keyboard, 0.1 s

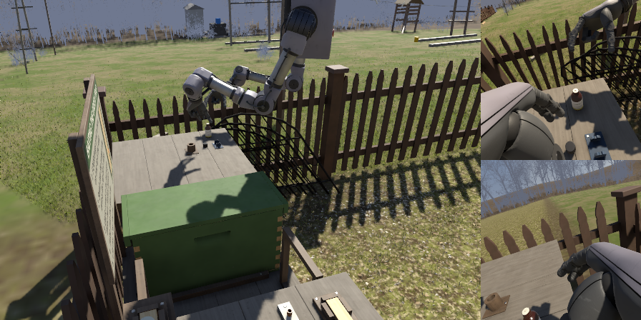R -141 634 1850, -13 62 -78, -99 -2 15, 90, tips 15 -6 124, 25 97 126, 5 101 125, -11 40 66, -27 37 59. L -172 617 1593, 38 92 3, 49 -17 -85, 92, tips 15 8 124, 25 -97 126, 5 -101 125, -11 -40 66, -27 -38 60. Base. Camera 783, 0 47 88, 100 1 0

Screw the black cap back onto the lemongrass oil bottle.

R> a2 f9 s4 k2 q1 j1 x17 thumb 0 3 0 index 0 -4 0 middle 0 -3 0 L> a2 f9 w3 i1 e3 j2 x17 thumb 0 -3 -1 index 0 4 0 middle 0 3 0
